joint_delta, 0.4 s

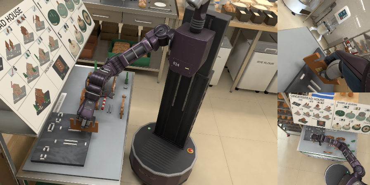R joints 55 29 -35 78 39 -72 -9, 655 -193 93, 17 -21 -96, 88 48 5, 4, tips 13 31 105, 20 48 105, 5 48 105, -8 35 47, -18 35 43. Torso joints 638. Base. Camera 1152 295 855, -69 -35 -63, -53 84 11

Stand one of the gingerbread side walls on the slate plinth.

R506510504469525504464496t501512496i499494498m500495498r500500500l500500500 B500500500
